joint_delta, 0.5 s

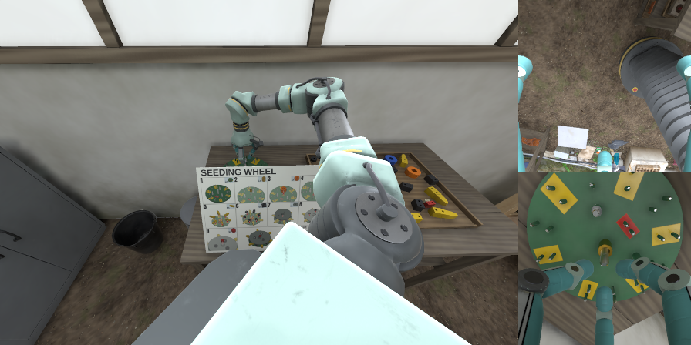R joints 98 62 -113 84 -111 90 113, 497 -464 935, -2 -1 -100, 48 88 -2, 26, tips 0 -21 147, 18 11 146, -18 10 147. L joints 118 35 -94 90 -112 127 -78, 497 189 1209, 0 0 -100, 0 -100 0, 142, tips 0 82 147, 71 -41 147, -71 -41 147. Torso joints 406. Base. Head -50 46. Camera 78 -63 1442, 44 -53 -72, -77 -64 0

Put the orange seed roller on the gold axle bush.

R502507500507499499500501t500501500i499499500m501500500 L503500503509501502508500 B452443505
